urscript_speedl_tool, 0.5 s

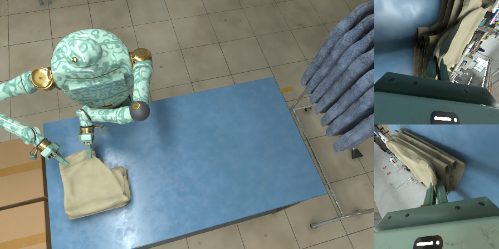R -523 1421 432, 71 51 -49, -18 80 57, 6. L -412 1414 472, 5 61 -79, 15 -79 -60, 6. Base. Camera 1497, 5 91 42, 100 -6 0

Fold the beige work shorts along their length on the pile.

speedl(in_tool([-0.016, -0.068, -0.027, -0.03, -0.02, 0.00]), a=5) # right
rq_move(241) # right
speedl(in_tool([-0.003, 0.073, -0.024, 0.03, 0.01, -0.01]), a=5) # left
rq_move(240) # left
set_base([0.000, 0.000, 0.000])
